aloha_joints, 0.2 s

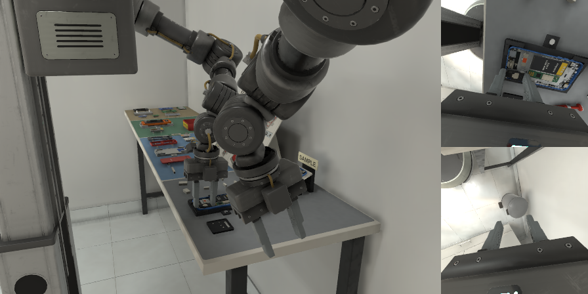R joints 73 61 -120 136 -53 -56 -123, 335 -356 134, 34 -5 -94, 94 8 34, 50. L joints 65 -2 -118 100 -66 -26 105, 293 21 29, -6 0 -100, 100 6 -6, 37. Torso joints 936. Base. Camera 106 -773 430, 27 92 -29, 96 -28 0
[1.133, -0.034, -2.067, 1.747, -1.155, -0.458, 1.838, 0.33, 1.280, 1.068, -2.096, 2.380, -0.919, -0.984, -2.145, 0.46, 0.936, 0.000, 0.000, 0.000]

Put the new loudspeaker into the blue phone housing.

[1.130, -0.034, -2.069, 1.745, -1.153, -0.460, 1.835, 0.31, 1.280, 1.068, -2.096, 2.379, -0.918, -0.984, -2.147, 0.46, 0.936, 0.000, 0.000, 0.000]
